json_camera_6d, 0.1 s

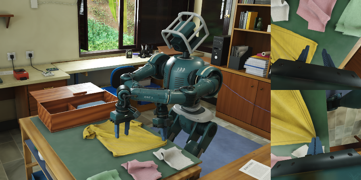R 159 266 1481, 9 99 13, 82 -15 55, 2. L -64 209 1281, -6 93 36, -79 17 -58, 44. Base. Camera 764, 3 -95 -32
{"right": {"position": [0.159, 0.266, 1.481], "rotation": [-0.566, -0.051, 0.823, 0.819, -0.148, 0.554], "gripper": 0.002}, "left": {"position": [-0.064, 0.209, 1.281], "rotation": [0.607, 0.315, -0.730, -0.793, 0.174, -0.584], "gripper": 0.044}, "base": [0.000, 0.000, 0.000]}

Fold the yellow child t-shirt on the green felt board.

{"right": {"position": [0.176, 0.262, 1.491], "rotation": [-0.564, -0.008, 0.826, 0.817, -0.150, 0.557], "gripper": 0.001}, "left": {"position": [-0.064, 0.208, 1.281], "rotation": [0.608, 0.314, -0.729, -0.792, 0.174, -0.585], "gripper": 0.044}, "base": [0.000, 0.000, 0.000]}
